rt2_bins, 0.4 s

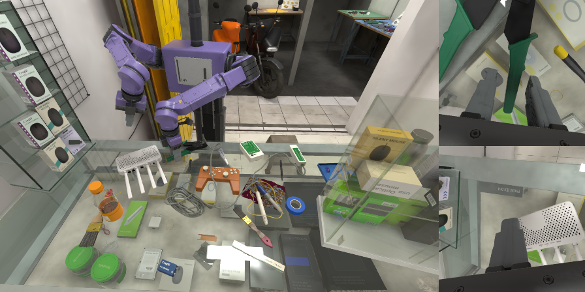R 571 -108 1165, 1 -39 -92, -45 82 -36, 0. L 562 54 1015, 0 0 -100, 69 72 0, 38. Base. Camera 1099 385 1608, -72 -19 -67, -24 97 -1

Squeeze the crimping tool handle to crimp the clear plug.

0 128 128 128 128 128 128 255 128 128 129 128 128 128 254 128 128 128
